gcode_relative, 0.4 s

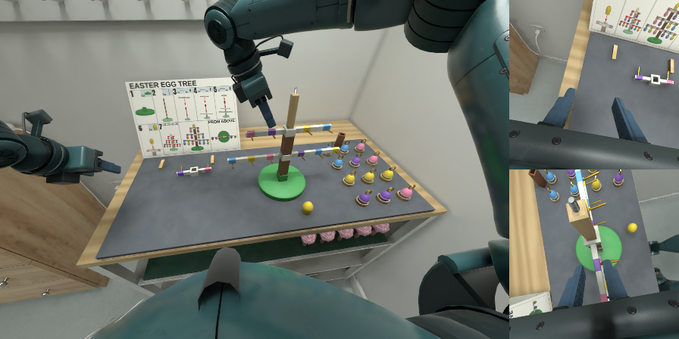R 508 -107 1127, 1 -42 -91, -100 -2 0, 28. L 479 338 1029, 57 0 -82, 0 -100 0, 56. Base. Camera 110 -11 1341, 71 -10 -70, -14 -99 0

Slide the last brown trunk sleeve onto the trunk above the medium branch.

T1 G91 G1 X46.2 Y-18.2 Z20.2 A-0.3 B-0.6 C3.2 S28.0
